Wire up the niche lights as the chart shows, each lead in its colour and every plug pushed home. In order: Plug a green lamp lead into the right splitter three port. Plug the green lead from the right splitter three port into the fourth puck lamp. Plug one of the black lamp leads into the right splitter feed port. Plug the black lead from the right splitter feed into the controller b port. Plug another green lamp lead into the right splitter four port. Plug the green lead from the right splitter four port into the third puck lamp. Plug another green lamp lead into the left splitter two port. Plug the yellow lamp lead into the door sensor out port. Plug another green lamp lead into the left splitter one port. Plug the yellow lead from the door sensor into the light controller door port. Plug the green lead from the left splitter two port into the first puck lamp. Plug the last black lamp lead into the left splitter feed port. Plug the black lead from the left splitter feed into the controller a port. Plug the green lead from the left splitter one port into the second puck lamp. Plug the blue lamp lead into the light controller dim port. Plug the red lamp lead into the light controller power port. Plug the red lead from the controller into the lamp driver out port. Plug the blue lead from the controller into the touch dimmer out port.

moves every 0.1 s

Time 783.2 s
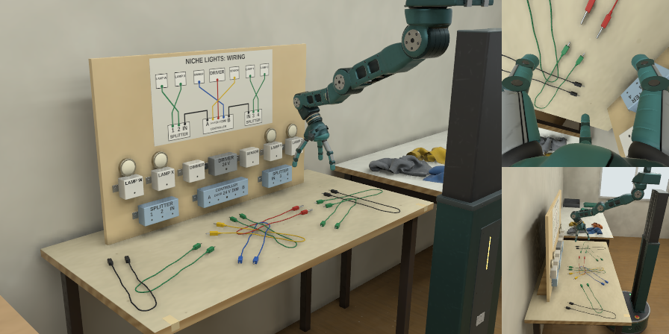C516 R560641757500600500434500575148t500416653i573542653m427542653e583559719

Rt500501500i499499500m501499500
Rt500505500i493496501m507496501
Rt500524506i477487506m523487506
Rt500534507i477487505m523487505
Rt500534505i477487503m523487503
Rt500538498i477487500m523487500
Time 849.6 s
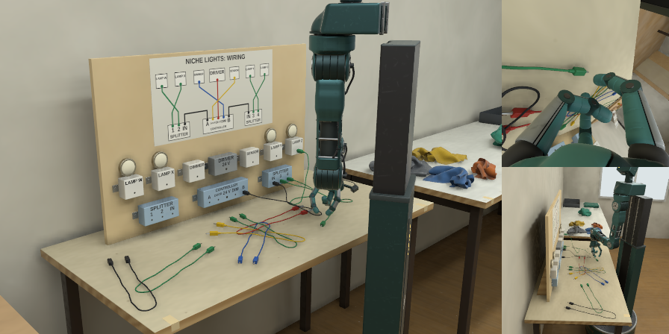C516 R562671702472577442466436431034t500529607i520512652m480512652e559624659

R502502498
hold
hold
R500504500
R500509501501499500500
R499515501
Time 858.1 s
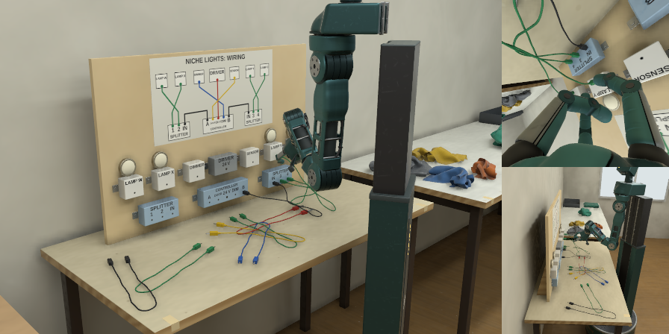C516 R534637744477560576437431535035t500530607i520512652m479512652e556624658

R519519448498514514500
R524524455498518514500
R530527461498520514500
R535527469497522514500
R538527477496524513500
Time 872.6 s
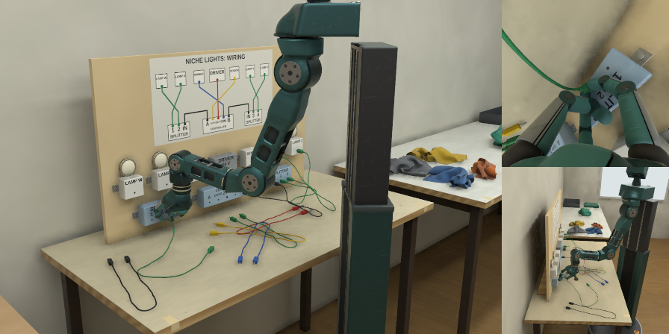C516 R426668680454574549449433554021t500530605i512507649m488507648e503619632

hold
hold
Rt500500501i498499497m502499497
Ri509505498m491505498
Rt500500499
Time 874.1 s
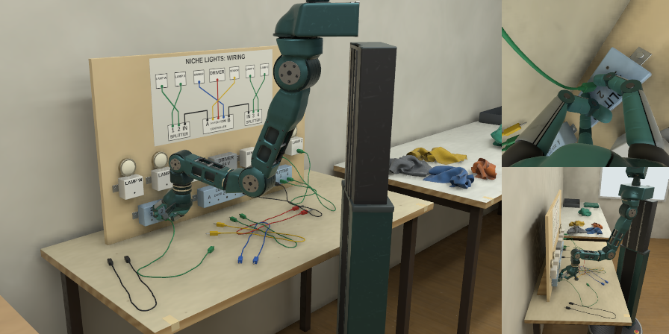C516 R426668680454574549449433554035t500530607i520512652m479512652e503619632

R510489493500498500500
R523486501499493500500
R536486514499488500500
R546493522499486500500
R551502526499487499500
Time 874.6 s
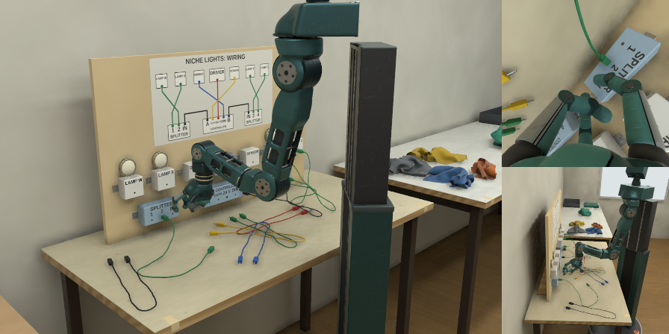C516 R441662683447575540441433546034t500530607i520512652m480512652e513622631

R554508526499489499500
R554511524500490498500
R552514520501491498500
R548516516501492498500
R535516511500495498500
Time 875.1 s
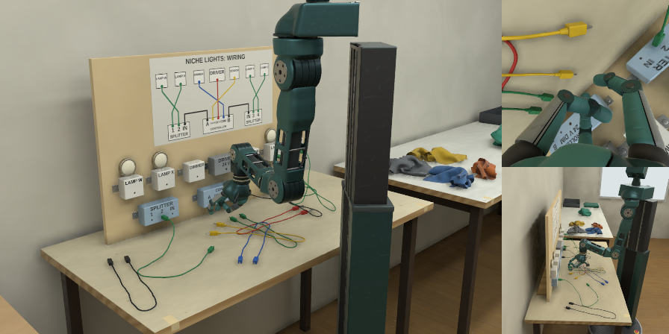C516 R471669696442576528432435534034t500530607i520512652m480512652e524624629

R520513506500498499500
R508508502
R502503500501500499500
hold
R499500500
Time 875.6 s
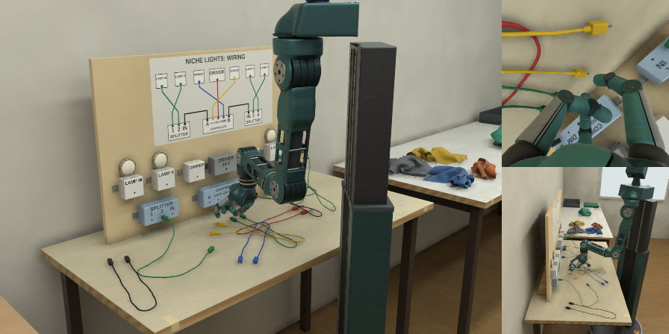C516 R474672697442577528431436533035t500530607i520512652m480512652e525624628

hold
R499504501500498500500
R499509500500497500500
R499515500
R500518500500499500500
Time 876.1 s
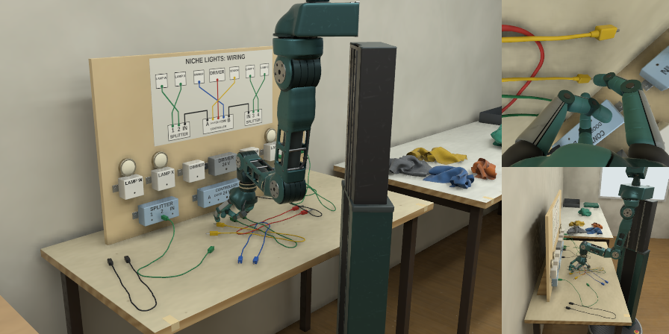C516 R474677697441577526430436531034t500530607i520512652m480512652e525624628

R500516500
R500512500
R500506499
hold
R500500500
hold
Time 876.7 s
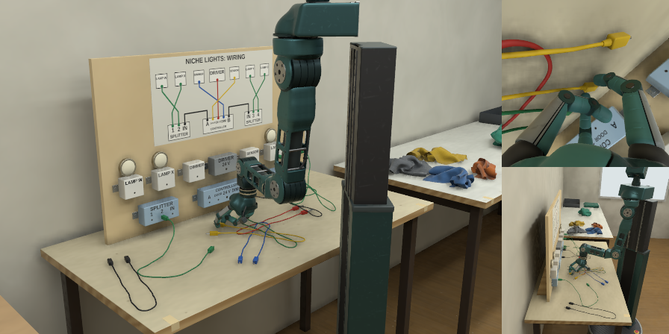C516 R474681697441577526430436531034t500530607i520512652m480512652e525624628

Ri490494501m509495500
Ri482489491m519489490
Ri481489489m519489489
Ri481489488m519489488
Ri482489487m518489487
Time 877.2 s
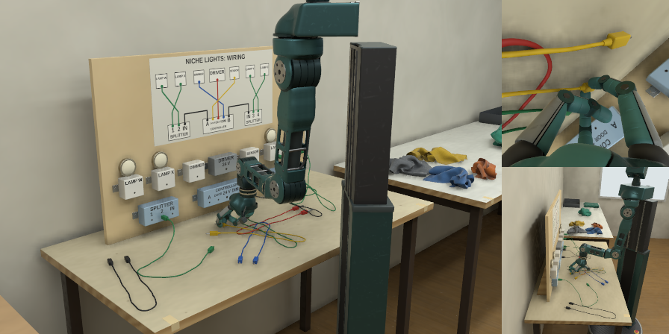C516 R474681697441577526430436531022t500530607i512507650m488507649e525624628

hold
hold
hold
hold
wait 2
R501491502
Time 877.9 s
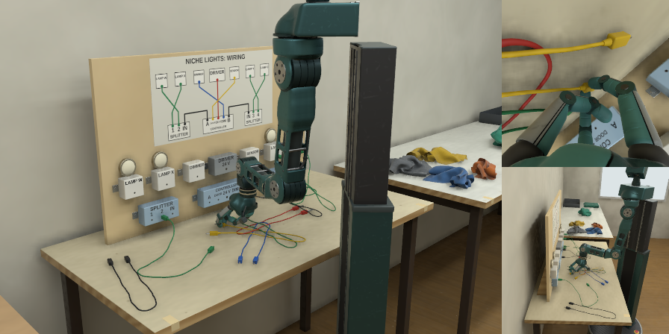C516 R474681697441577526430436531021t500530607i512507650m489506649e525624628

R504481507501501500500
R511472521504504499500
R519468534506507498500
R526467543507508497500
R530469545508509497500
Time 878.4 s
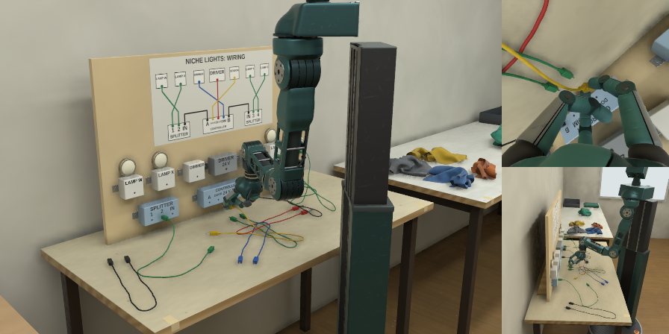C516 R482667710446576537431435532021t500530607i512507650m489506649e524623634

R533471545509510496500
R534471543509511496500
R535470541508511495500
R535469540508511495500
R533468538507511494500
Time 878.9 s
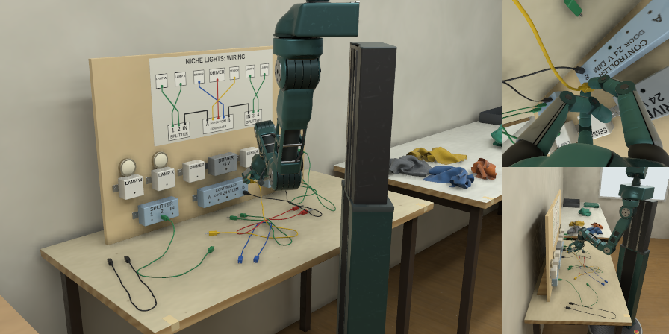C516 R500650734460572557432435535021t500530607i512507650m489506649e524620647

R529470535506510494500
R517478528505507496500
R504488520503504498500
R497495513
R494499508
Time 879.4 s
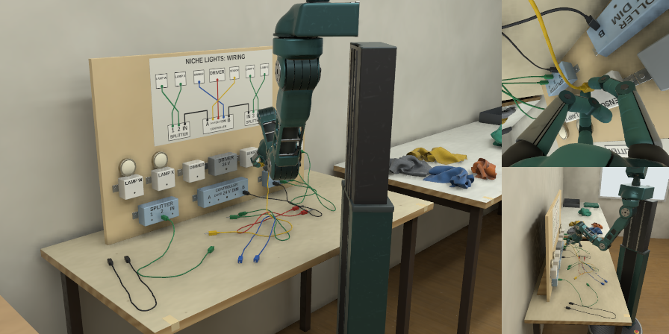C516 R508640748472570566432437538021t500530607i512507650m489506649e523615657

R494500506
R494500505
R494500505
R495499505
R497499504
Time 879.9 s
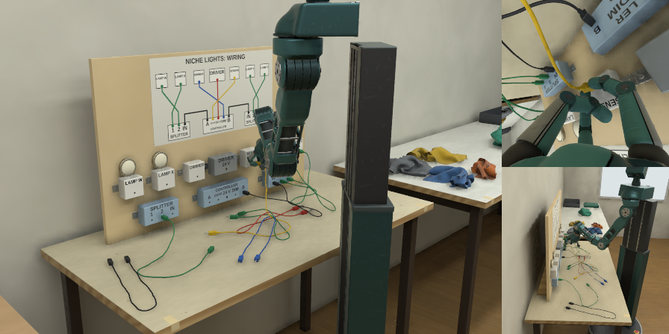C516 R505640751472570566432437538021t500530607i512507650m489506649e522614660

hold
hold
R494501507
R490501511
R487500513
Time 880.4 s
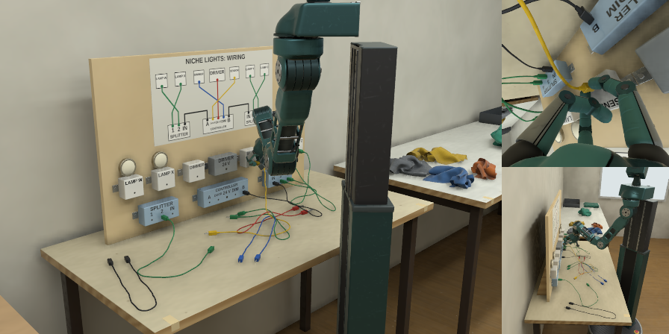C516 R504640752472570566432437538021t500530607i512507649m489506648e521613661

R485499514501500500500
R486500514
R490500511
R495500505t500500499
R499500500t500500498
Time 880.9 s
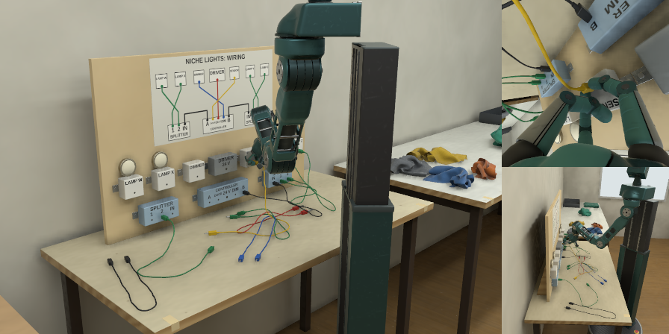C516 R503640753473570566432437538021t500530607i512507649m489506648e520612662

R500500499
hold
hold
Rt500500501i499499497m501499497
Rt500500502i509505498m491505498
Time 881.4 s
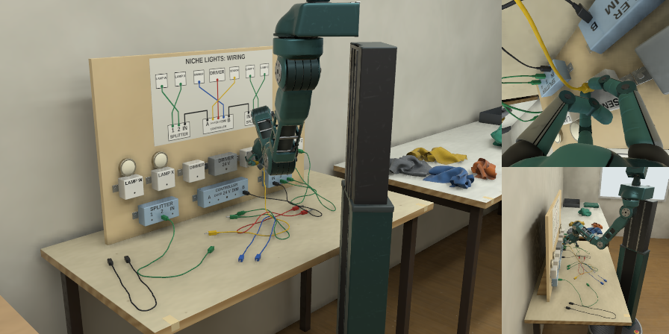C516 R504640753472570566432437538022t500530605i512507649m488507648e521613661

Rm491505498
Ri509505498m491505498
Ri507504502m491505501
Rt500500499i502501504m497502504
Rt500499498i498499504m502499504
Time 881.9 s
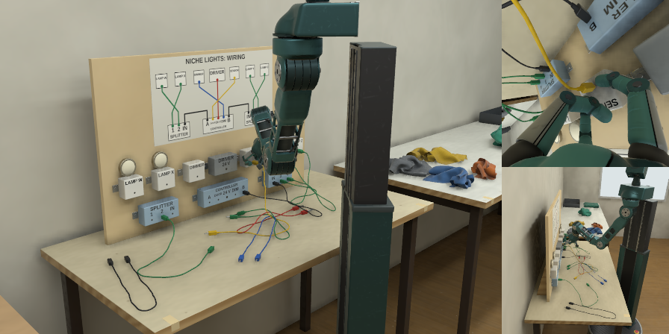C516 R503640753472569566432437538038t500530607i523513647m477513646e521613661

Ri497498503m504498503
Ri498499503m502499503
Rt500500501
Rm500500502
Rt500501502
R501499499
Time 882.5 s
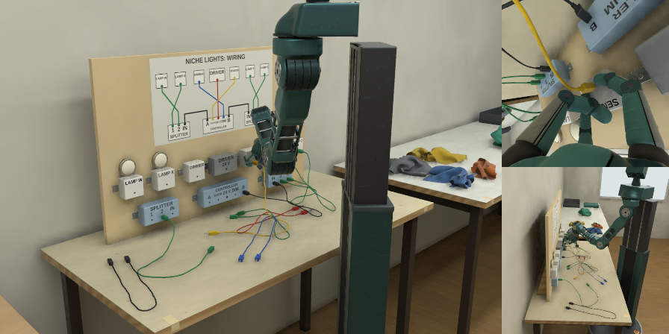C516 R503640753472570566432437538035t500529606i521512653m479512652e521613661

R503495493500499500500
R503491484499497501500
R497491471498491502500
R490495462496483503500
R482505462495477504500
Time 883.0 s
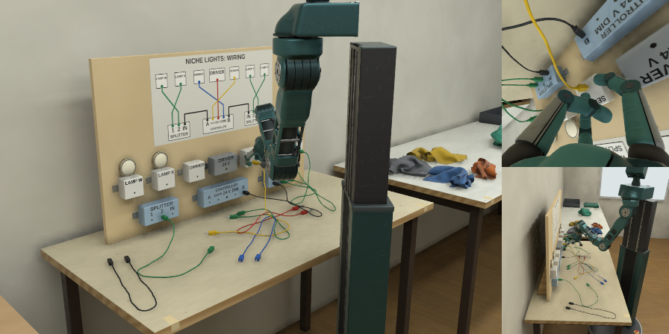C516 R503637744465570562430436533035t500530607i521512653m479512653e523616655

R477516466493473504500
R476526472491472503500
R477532476490473503500
R480537478490474502500
R483541480490474500500
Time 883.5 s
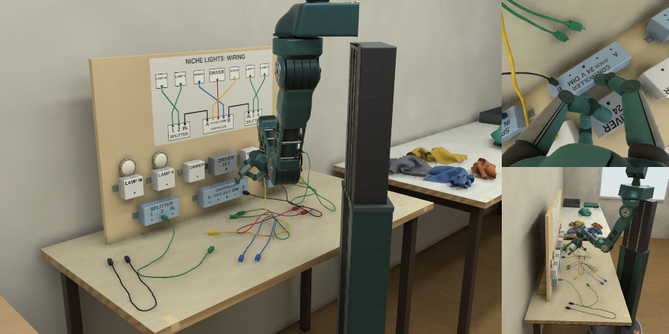C516 R489652725437574521424435504035t500530607i521512653m479512653e524618651

R488543482490476499500
R492543485491480499500
R496534490494486499500
R499523495497493498500
R501511498499498499500
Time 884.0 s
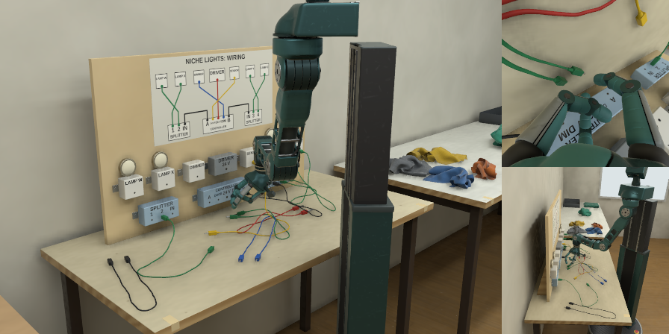C516 R485671717436576490425435488035t500530607i521512653m479512653e522616656

R500503499
R500500500
R500500500500500499500
hold
hold
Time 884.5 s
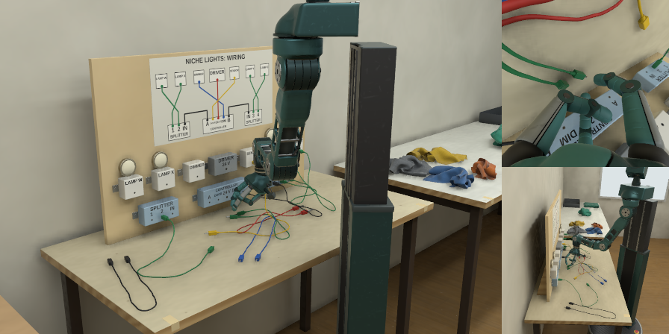C516 R485672717437577490424436488035t500530607i521512653m479512653e522615656

R500502500500505500500
R500505499500511500500
R499513498500512500500
R499519498500509500500
R500518500500505500500
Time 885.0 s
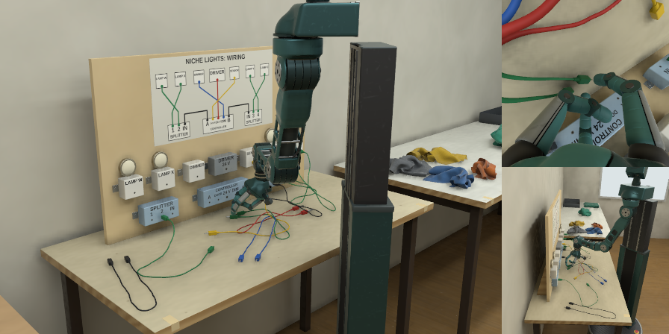C516 R485677717436577499423436500035t500530607i521512653m479512653e523617653

R500514500
R500508500
hold
hold
hold
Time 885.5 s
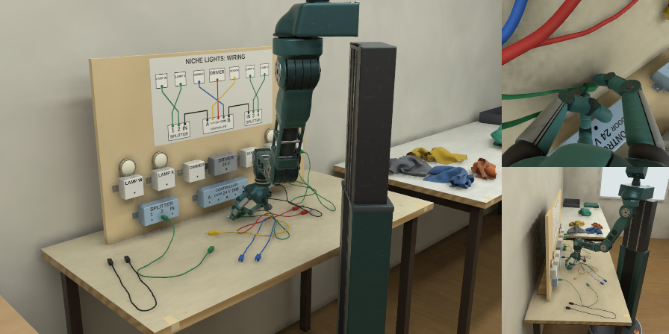C516 R485681717436577500423436501035t500530607i521512653m479512653e523617653

Ri487493498m513493498
Ri480489490m519489490
Ri481489489m519489489
Ri481489488m519489488
Ri482489487m518489487
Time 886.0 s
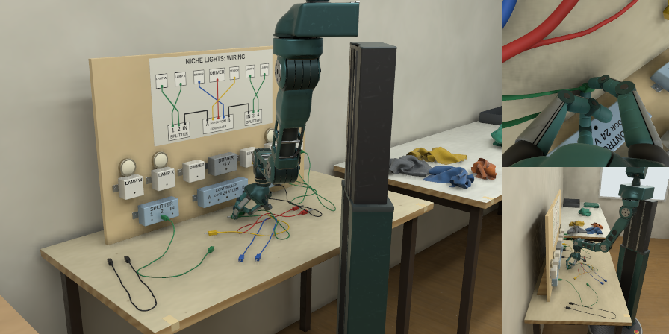C516 R485681717436577500423436501022t500530607i512507650m488507649e523617653

hold
hold
hold
Rt500500499
hold
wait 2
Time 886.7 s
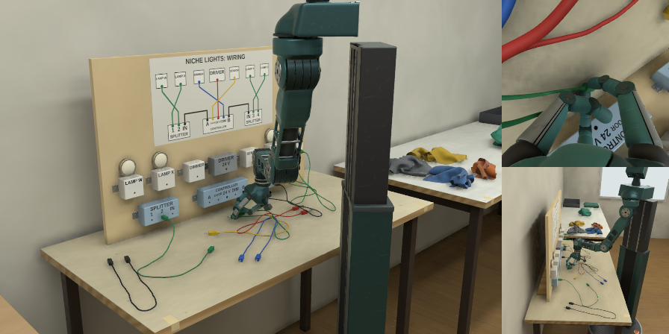C516 R485681717436577500423436501021t500530606i512507650m489507649e523617653

R498491499
R495481496501501501500
R485471486501503502500
R474465476501505502500
R465466467501507502500
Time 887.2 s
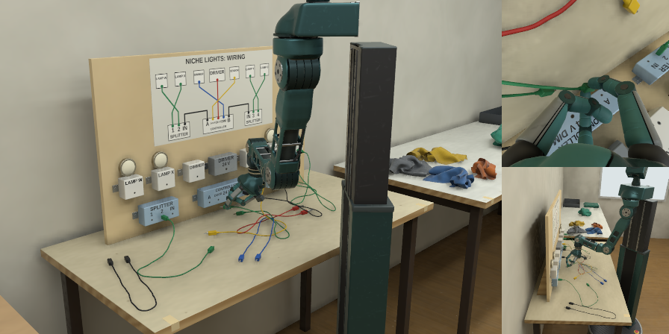C516 R477667710435576505425434504021t500530606i512507650m489507649e522619646

R460472462501509502500
R458478459501510503500
R458483458501511503500
R458488456501512503500
R458491456501514502500
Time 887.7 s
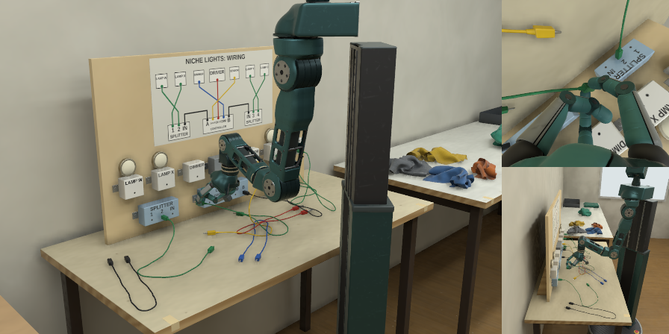C516 R455658687435573522429432518021t500530606i512507650m489507649e521623631

R459496456500515502500
R459500457500517502500
R460506459499520501500
R461512463498522501500
R462520475497522500500
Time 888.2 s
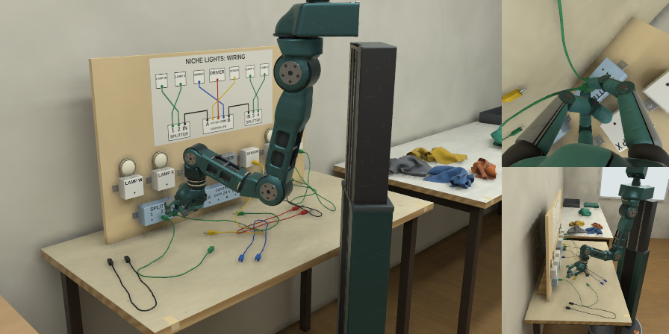C516 R434660666446572543441431542021t500530606i512507650m489507649e515623625

R465524489496521500500
R473519502496514500500
R483511510498506501500
R490505512499501501500
R494501508
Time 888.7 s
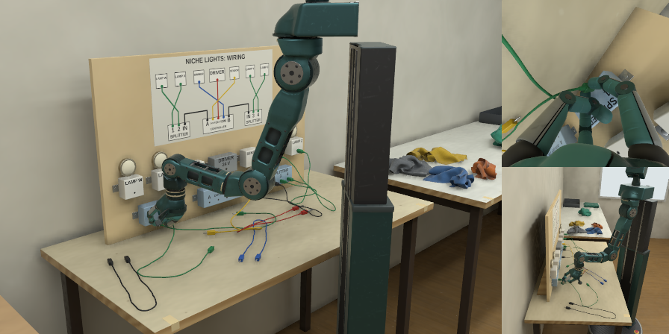C516 R423668668454574549449433554021t500530606i512507650m489507649e503620628

R495499506
R495500506
R494500506
R495500506
R497499504
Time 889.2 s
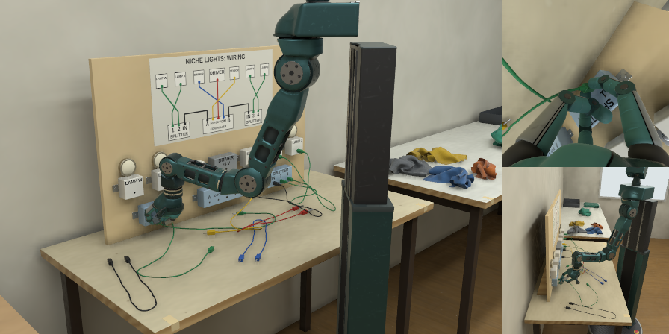C516 R421668671454574549449433554021t500530606i512507649m489507649e500618630

hold
hold
hold
R494500506
R489500510
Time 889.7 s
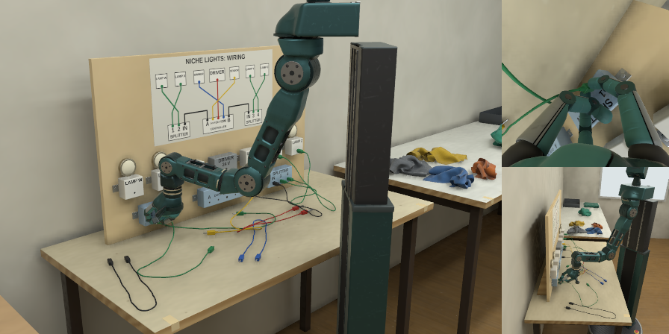C516 R420668672454574549449433554021t500530606i512507649m488507649e499618630

R487500513
R486499515
R486499513
R489499510
R494499505
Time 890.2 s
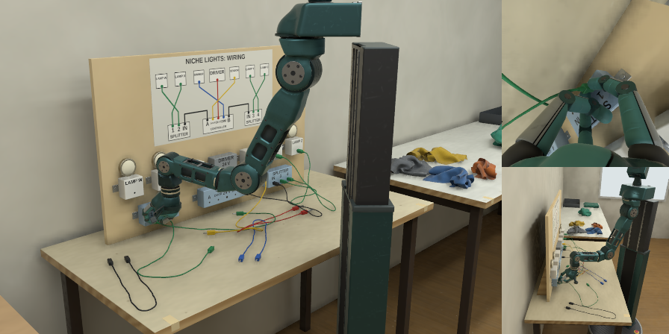C516 R419668673454575548448433554021t500530606i512507648m488507648e496616632

R499498500
R500499499t500500499
hold
hold
hold
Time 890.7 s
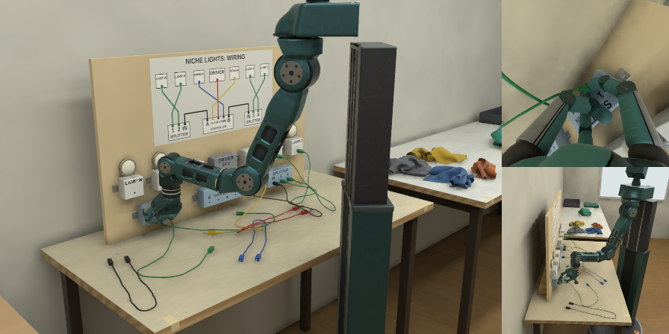C516 R419668673454574549449433554021t500530605i512507649m488507649e498617631

Ri509505498m491505498
Rt500500501
Ri509505498m491505498
Rt500500501i511507499m489506499
Ri505503503m495503503
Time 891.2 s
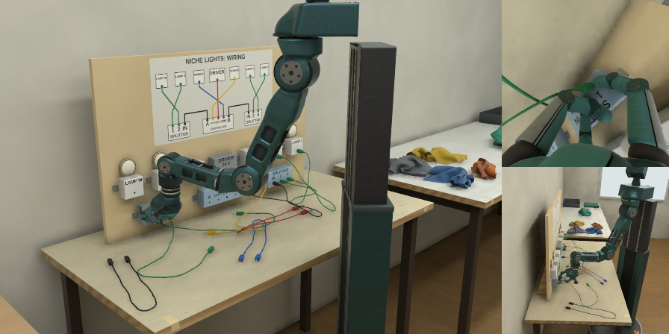C516 R418668673453574549449432554035t500530606i521512646m479512646e498617631

Ri500500504m500500504
Ri495497503m505497503
Ri496498503m504498503
hold
Ri500500502m500500502
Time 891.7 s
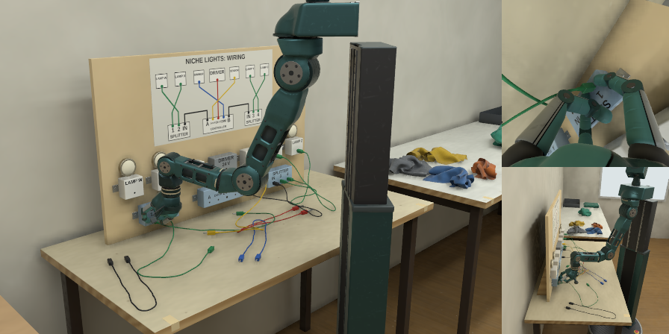C516 R419668673454574549449433554035t500530606i521512652m480512651e498617631

hold
Rm500500501
R501499499
R505493495500499500500
R511487491500496500500
R522483493500486499500
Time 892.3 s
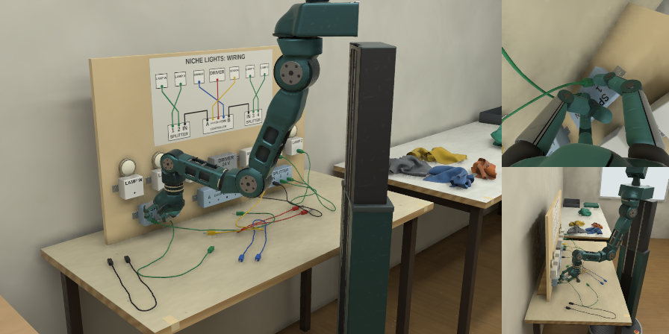C516 R421665671452574548448433552035t500530606i521512652m479512653e501619630

R534482498499475499500
R545490507499469499500
R552500514500468499500
R556509517500470498500
R557514517500473498500
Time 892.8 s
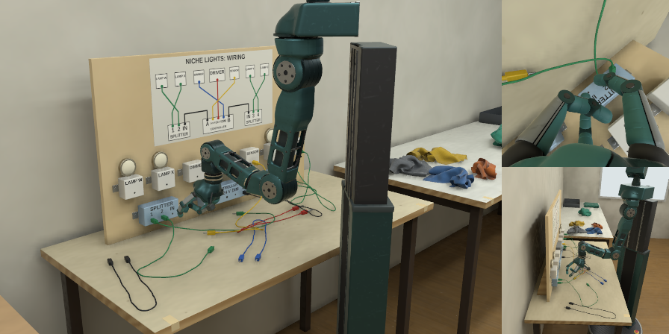C516 R445662674436575517427434519035t500530606i521512652m479512653e518623628

R556517515500476499500
R552519513500479499500
R538519509501486499500
R521516505501492499500
R509510502
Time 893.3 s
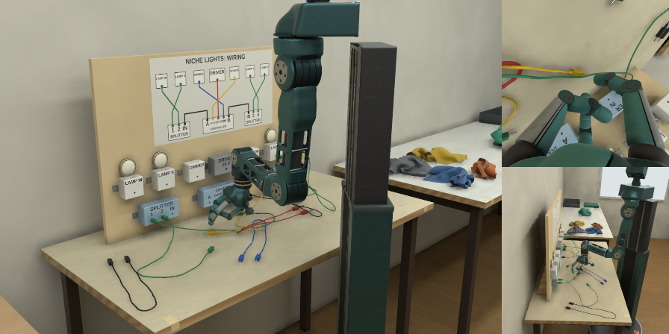C516 R468671679435576495424435495035t500530606i521512652m479512653e526624626

hold
hold
hold
R506501499
R513502497500501500500
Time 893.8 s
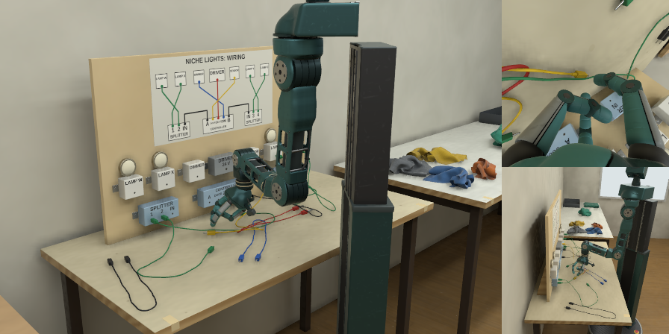C516 R470672679436576495424435495035t500530606i521512652m479512653e526624625

R520503495500502500500
R525505493500503500500
R523511494
R518517495500501499500
R510519497500501499500
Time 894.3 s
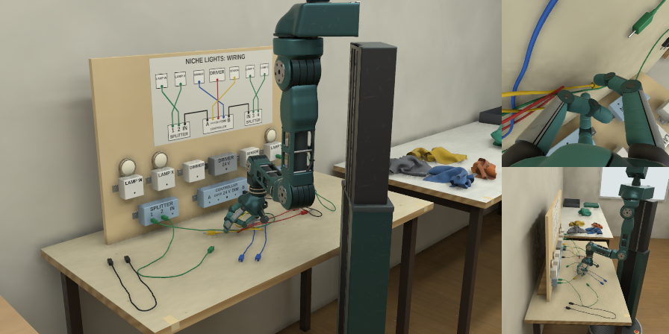C516 R481678677436577497423436497035t500530606i521512652m479512653e531625618

R503516500
R500509500
R500502501
R500500503
R500500507
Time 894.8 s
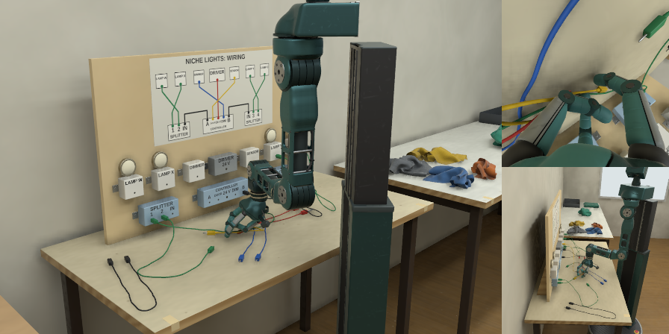C516 R481681677436577498423436498035t500530606i521512652m479512653e531625617

R497500510
R494499510
R490500505
R487500501
R485500499
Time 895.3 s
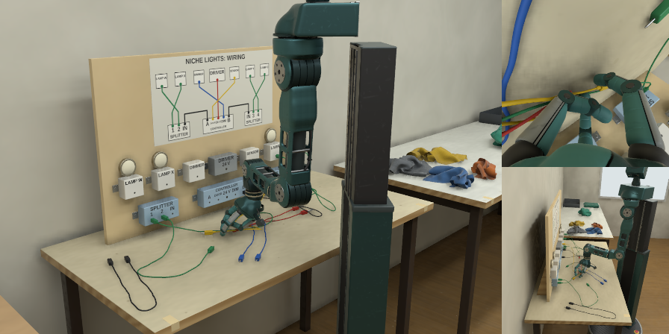C516 R476681681436577498423436498035t500530606i521512652m479512653e529624622

R485500499
R486500500
R486499500
R486499499
R487500499
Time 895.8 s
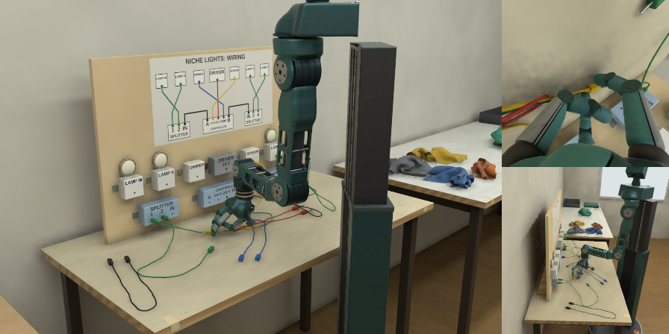C516 R469681680436577498423436498035t500530606i521512652m479512653e527624624

R492500499
hold
hold
hold
R498500502500498500500
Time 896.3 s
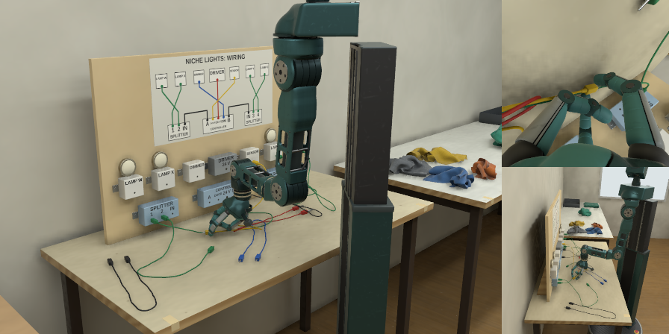C516 R467681680436577498423436497035t500530606i521512652m479512653e526624625

R496500503500496500500
R495500504500495500500
R496500503500495500500
hold
R500500500500499500500
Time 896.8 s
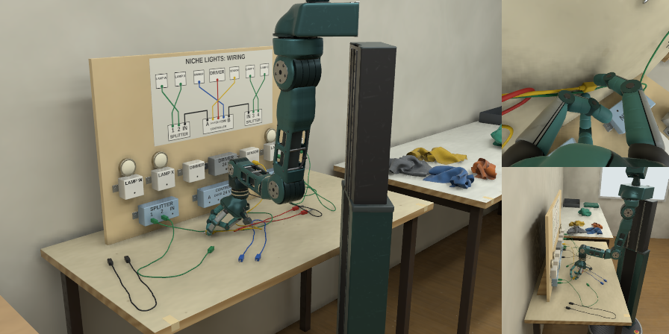C516 R465681681436577493424436492035t500530606i521512652m479512653e524624628

hold
R500500500
Ri495497500m505497500
Ri484491494m517490493
Ri481489489m519489489
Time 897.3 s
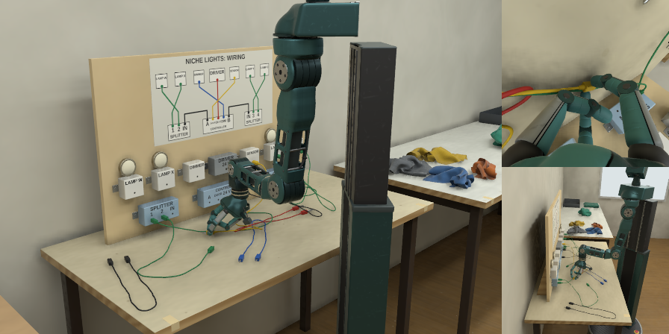C516 R465681681436577493424436492024t500530606i514508651m487508651e524624628

Ri481489488m519489488
Ri482489487m518489487
Rm518490487
Ri482490487
Rt500500499
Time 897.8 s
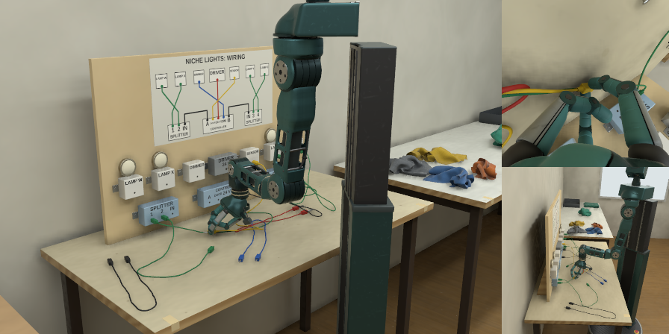C516 R465681681436577493424436492021t500530606i512507649m489507649e524624628

hold
hold
R507500501
R514499501
R519498501
R520496503
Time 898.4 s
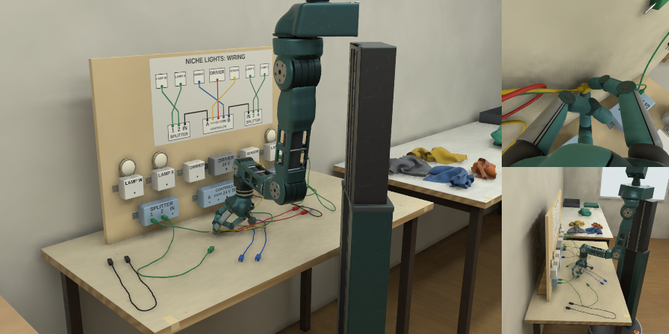C516 R470680682436577493424436492021t500530605i512507649m489507649e526624627

R514492504500501500500
R506486507500505501500
R502484517500513501500
R502485527500522502500
R504488532500528502500
